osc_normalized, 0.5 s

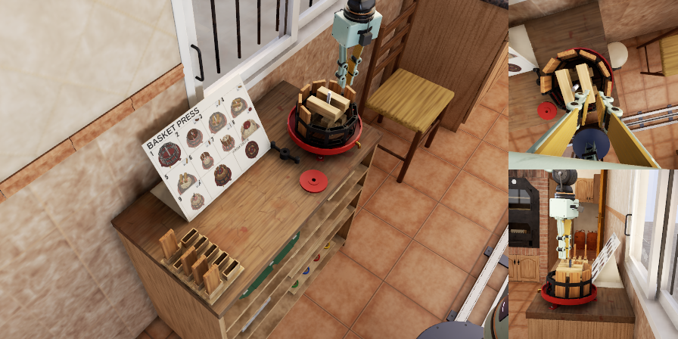R 884 -252 1104, 0 0 -100, -38 -93 0, 17. Camera 375 819 2051, 41 -47 -78, -77 -64 -1

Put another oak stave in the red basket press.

[0.072, 0.753, 0.007, -0.011, 0.004, -0.282, 0.81]
